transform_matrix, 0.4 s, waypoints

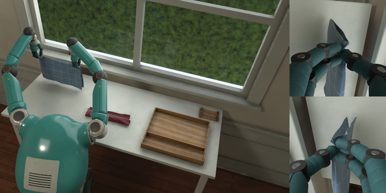R 622 31 249, 28 0 -96, -94 18 -28, 0, tips 0 -9 145, 12 5 147, -12 2 147. L 675 334 248, 24 -3 -97, 95 -18 24, 0, tips 0 12 145, 12 -3 146, -12 -1 147. Base. Camera -901 -523 1403, 74 3 -67, 11 -99 8
right matrix: -0.168 -0.944 0.282 0.622 -0.984 0.176 0.003 0.031 -0.052 -0.277 -0.959 0.249; gripper: 0.000; thumb: 0.000 -0.009 0.145; index: 0.012 0.005 0.147; middle: -0.012 0.002 0.147
left matrix: 0.185 0.952 0.243 0.675 0.983 -0.183 -0.031 0.334 0.015 0.245 -0.969 0.248; gripper: 0.000; thumb: 0.000 0.012 0.145; index: 0.012 -0.003 0.146; middle: -0.012 -0.001 0.147
base: 0.000 0.000 0.000

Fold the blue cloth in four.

right matrix: -0.171 -0.946 0.277 0.620 -0.984 0.179 0.003 0.031 -0.053 -0.272 -0.961 0.247; gripper: 0.001; thumb: 0.000 0.002 0.140; index: 0.012 -0.004 0.142; middle: -0.012 -0.007 0.142
left matrix: 0.185 0.952 0.243 0.673 0.983 -0.183 -0.030 0.334 0.016 0.244 -0.970 0.246; thumb: 0.000 0.000 0.140; index: 0.012 0.005 0.142; middle: -0.012 0.009 0.142
